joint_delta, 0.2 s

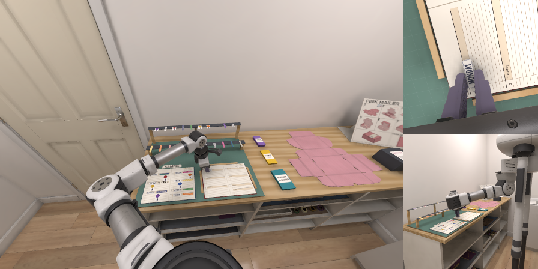R joints -53 78 92 109 95 81 34, 713 -67 873, 1 -22 -98, -100 -2 0, 11. Torso joints 683. Base. Camera 256 -6 1486, 78 -5 -63, -7 -100 0

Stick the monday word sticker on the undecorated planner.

R500498504499503497501515 B500500500
